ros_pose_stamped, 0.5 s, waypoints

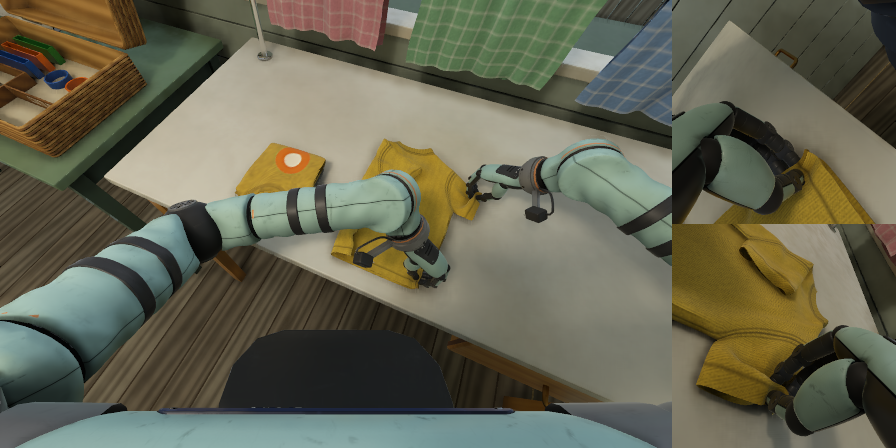R 460 -308 853, 0 0 -100, 80 60 0, 0, tips 14 38 100, 19 50 104, 3 49 104. L 283 -155 850, 0 0 -100, 45 89 0, 0, tips 14 -35 101, 18 -48 103, 3 -49 102. Base. Head 0 54. Camera 128 -2 1349, 47 0 -88, 0 -100 0
right_pose: {position: {x: 0.4597, y: -0.3082, z: 0.8531}, orientation: {x: 0.446, y: 0.895, z: 0.000, w: 0.003}}
right_gripper: {position: 0.0000}
right_thumb: {thumb_x: 0.0139, thumb_y: 0.0383, thumb_z: 0.1004}
right_index: {index_x: 0.0191, index_y: 0.0505, index_z: 0.1040}
right_middle: {middle_x: 0.0034, middle_y: 0.0488, middle_z: 0.1035}
left_pose: {position: {x: 0.2831, y: -0.1548, z: 0.8504}, orientation: {x: -0.231, y: -0.973, z: 0.001, w: 0.000}}
left_gripper: {position: 0.0002}
left_thumb: {thumb_x: 0.0140, thumb_y: -0.0355, thumb_z: 0.1010}
left_index: {index_x: 0.0184, index_y: -0.0478, index_z: 0.1033}
left_middle: {middle_x: 0.0034, middle_y: -0.0487, middle_z: 0.1022}
base: {forward: 0.0000, left: 0.0000, turn_left: 0.000}
head: {pan: 0.000, tilt: 0.950}

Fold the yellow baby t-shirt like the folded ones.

right_pose: {position: {x: 0.4595, y: -0.3079, z: 0.8505}, orientation: {x: 0.446, y: 0.895, z: 0.000, w: 0.002}}
right_thumb: {thumb_x: 0.0165, thumb_y: 0.0605, thumb_z: 0.0888}
right_index: {index_x: 0.0171, index_y: 0.0315, index_z: 0.0970}
right_middle: {middle_x: 0.0041, middle_y: 0.0394, middle_z: 0.1006}
left_pose: {position: {x: 0.2844, y: -0.1511, z: 0.8493}, orientation: {x: -0.235, y: -0.972, z: 0.001, w: 0.001}}
left_gripper: {position: 0.0000}
left_thumb: {thumb_x: 0.0163, thumb_y: -0.0576, thumb_z: 0.0901}
left_index: {index_x: 0.0167, index_y: -0.0291, index_z: 0.0957}
left_middle: {middle_x: 0.0042, middle_y: -0.0408, middle_z: 0.1006}
head: {pan: 0.002, tilt: 0.948}
